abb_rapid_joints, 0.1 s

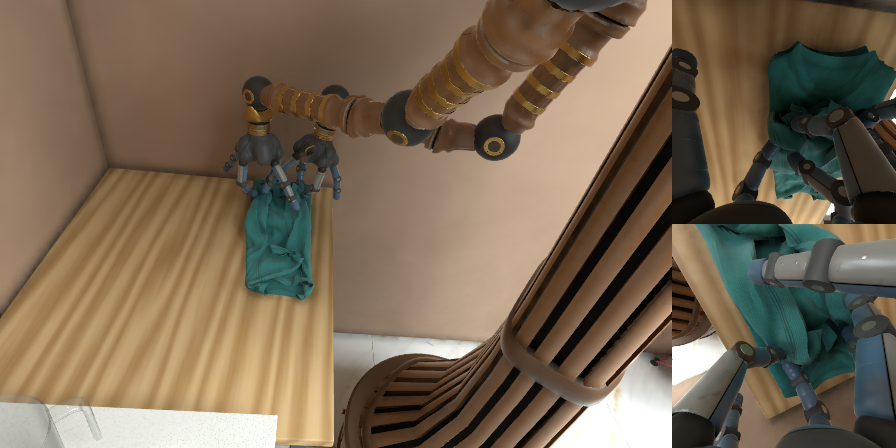R joints -20 13 3 81 13 -84 45, 634 -1 83, 8 26 -96, 88 -46 -5, 2, tips 0 -12 176, 116 0 177, 0 10 175, -116 0 177. L joints -42 38 58 59 -34 -85 85, 716 92 92, -5 3 -100, -1 -100 -3, 28, tips 0 27 175, 139 0 163, 0 -21 174, -139 0 164. Torso joints 624. Camera -21 806 827, 42 -65 -63, -78 -62 12
T_ROB_R: MoveAbsJ [-19.7,12.6,2.8,80.8,12.7,-84.2,44.6], vmax, fine, tool0;
T_ROB_R: g_MoveTo 2.2;
T_ROB_R: Set_thumb [0.0,-11.9,176.3];
T_ROB_R: Set_index [116.3,-0.1,177.2];
T_ROB_R: Set_middle [0.3,9.9,175.0];
T_ROB_R: Set_ring [-116.2,0.0,176.5];
T_ROB_L: MoveAbsJ [-42.4,38.1,58.2,59.2,-34.1,-85.4,84.8], vmax, fine, tool0;
T_ROB_L: g_MoveTo 28.3;
T_ROB_L: Set_thumb [0.0,27.4,175.4];
T_ROB_L: Set_index [139.0,-0.1,163.1];
T_ROB_L: Set_middle [0.4,-20.5,173.9];
T_ROB_L: Set_ring [-138.5,-0.1,163.9];
Set_torso [624.3];

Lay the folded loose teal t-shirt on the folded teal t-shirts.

T_ROB_R: MoveAbsJ [-19.7,12.6,2.8,80.9,12.6,-84.2,44.7], vmax, fine, tool0;
T_ROB_R: g_MoveTo 0.0;
T_ROB_R: Set_thumb [0.0,-10.5,175.5];
T_ROB_R: Set_index [116.2,-0.2,177.3];
T_ROB_R: Set_middle [0.3,8.7,173.8];
T_ROB_R: Set_ring [-115.7,0.0,176.9];
T_ROB_L: MoveAbsJ [-43.4,38.5,59.4,60.9,-34.8,-86.6,84.0], vmax, fine, tool0;
T_ROB_L: g_MoveTo 45.6;
T_ROB_L: Set_thumb [0.0,32.5,178.7];
T_ROB_L: Set_index [145.8,-0.1,157.5];
T_ROB_L: Set_middle [0.4,-32.6,178.5];
T_ROB_L: Set_ring [-146.3,-0.1,157.0];
